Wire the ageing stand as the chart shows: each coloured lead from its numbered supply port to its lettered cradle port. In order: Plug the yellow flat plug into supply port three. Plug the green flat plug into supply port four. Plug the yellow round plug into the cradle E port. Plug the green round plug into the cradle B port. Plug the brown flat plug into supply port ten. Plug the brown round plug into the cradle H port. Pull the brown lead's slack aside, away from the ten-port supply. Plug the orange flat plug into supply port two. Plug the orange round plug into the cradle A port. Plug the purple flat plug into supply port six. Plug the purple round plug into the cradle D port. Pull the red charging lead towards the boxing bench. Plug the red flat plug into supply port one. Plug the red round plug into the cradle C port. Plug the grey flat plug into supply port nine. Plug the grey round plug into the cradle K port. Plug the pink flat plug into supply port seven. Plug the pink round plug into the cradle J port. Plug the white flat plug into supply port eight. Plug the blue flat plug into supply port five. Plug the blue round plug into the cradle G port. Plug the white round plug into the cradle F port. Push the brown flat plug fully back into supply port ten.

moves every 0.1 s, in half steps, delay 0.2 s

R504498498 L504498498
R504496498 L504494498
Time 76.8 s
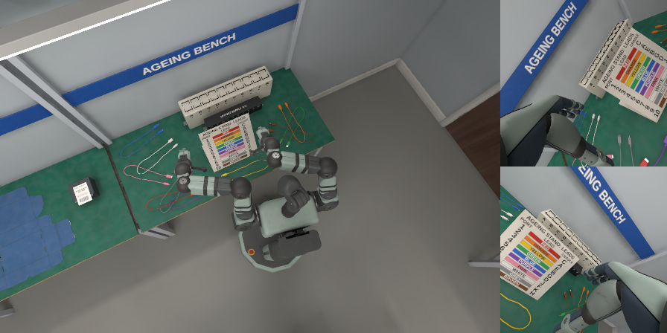C573 R519830391501600500477501597080t513490603i518589604m503590605r489590602e586790345 L432835365499600501524501403080t513510603i518411604m503411605r489410602e497789322

R503488499e499488502 L503486499e499488502
R501476498e499476502 L503476499e498476503
R502464497e499466502 L504466498e499466502
R504456498e498462499 L502454497e498460499
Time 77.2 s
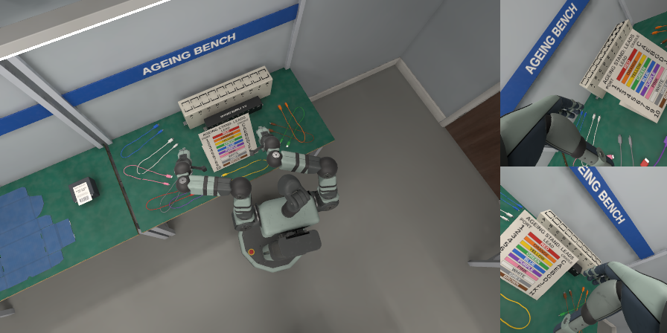C573 R519827391501600500477501597080t513490603i518589604m503590605r489590602e586787344 L432832365500600500524501403080t513510603i518411604m503411605r489410602e496786322

R504446498e496458495 L502446497e496458495
R504448498e495460497 L504448498e497458498
R503456499e497460501 L503456499e499460502
R503460499e499460502 L503458499e499460502
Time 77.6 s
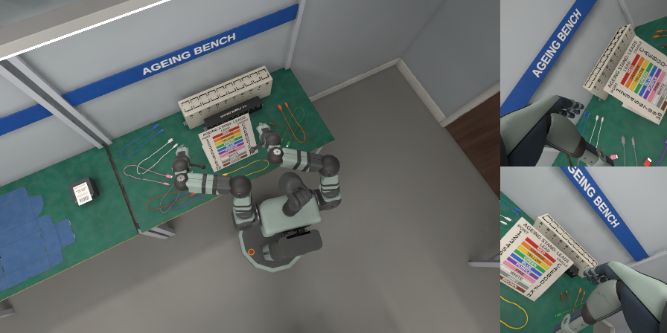C573 R519817391501600500477501597080t513490603i518589604m503590605r489590602e585780344 L433823365500600500524501403080t513510603i518411604m503411605r489410602e496779321

R503460499e499460502 L503458499e499460502
R504462498e501460503 L504460498e499460502
R504460498e501460503 L504460498e499460502
R504458498e499460502 L504458498e499460502
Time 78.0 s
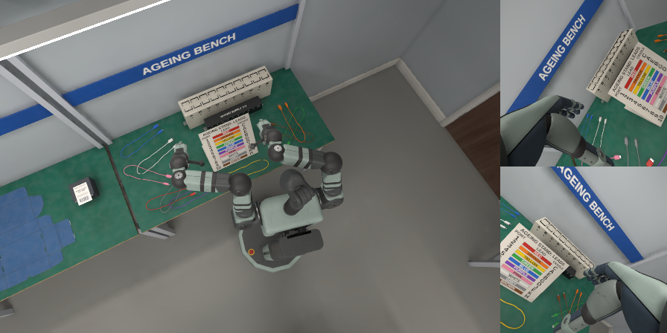C573 R519807391501600499477501597080t513490603i518589604m503590605r489590602e585769344 L432813365500600500524500403080t513510603i518411604m503411605r489410602e496767321

R503458499e497460501 L503458499e499460502
R503460499e499460502 L503458499e499460502
R504458498e499460502 L503458499e499460502
R504458498e499460502 L504458498e499460502
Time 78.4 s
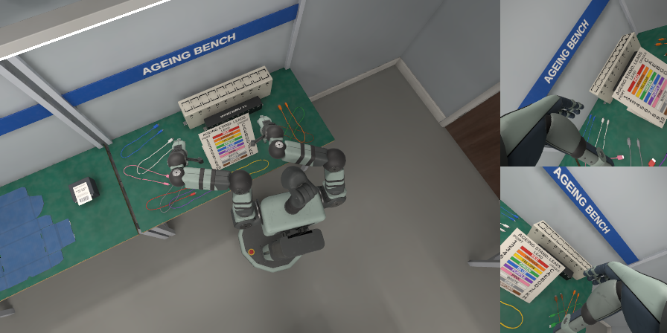C573 R519798391501600500477501597080t513490603i518589604m503590605r489590602e585760344 L432803365500600500524501403080t513510603i518411604m503411605r489410602e496758321

R504458498e499460502 L504458498e499460502
R504458498e499460502 L504458498e499460502
R504460498e499460502 L504460498e499460502
R503468499e501460505 L504466498e501462505
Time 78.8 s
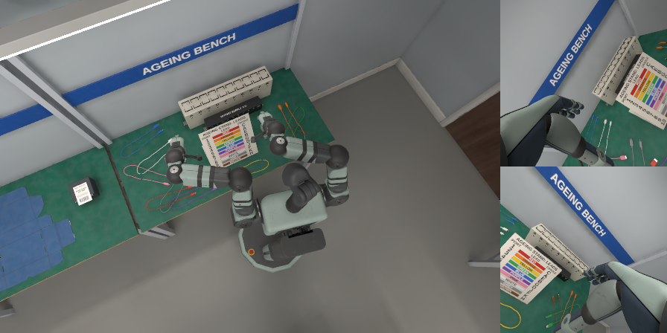C573 R519790391501600500477501597080t513490603i518589604m503590605r489590602e585753344 L433795365500600500524501403080t513510603i518411604m503411605r489410602e496752321

R503478499e504468509 L504476498e500470507
R504490498e501484505 Le500486504
hold
R502498497
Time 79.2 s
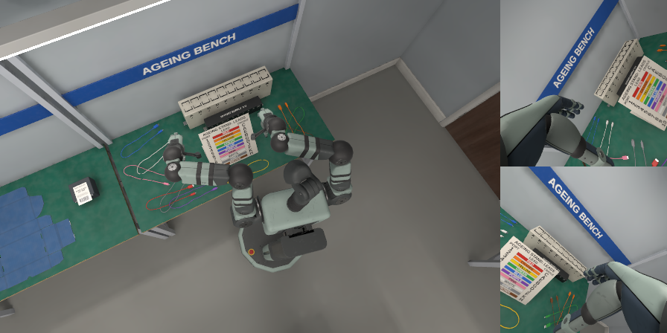C573 R519784391501600499477501597080t513490603i518589604m503590605r489590602e586744345 L433789365500600500524501403080t513510603i518411604m503411605r489410602e497743322

L502496497
hold
hold
L500500500
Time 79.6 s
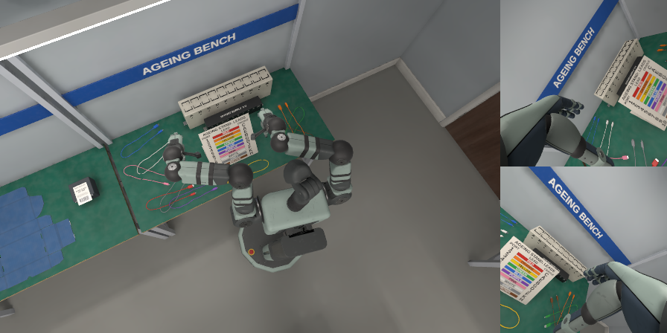C573 R519784391501600500477501597080t513490603i518589604m503590605r489590602e586744345 L432789365500600500524501403080t513510603i518411604m503411605r489410602e497743322

L493510503496500500500
L484528507488500497500e475504506
L474546512484500495500e460504504
L465560516481500493500e446508507
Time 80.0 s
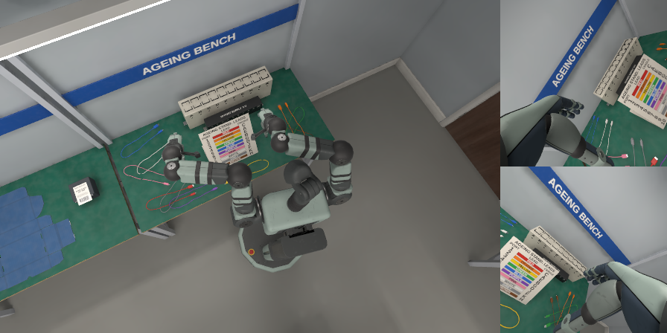C573 R519784391501600500477501597080t513490603i518589604m503590605r489590602e586744345 L430793366501600496524496403080t513510603i518411604m503411605r489410602e494743323

L462572521476502490500e434516512
L465580523474502489500e427522512
L471584525473502486500e424528510
L479584527475500483500e418534509
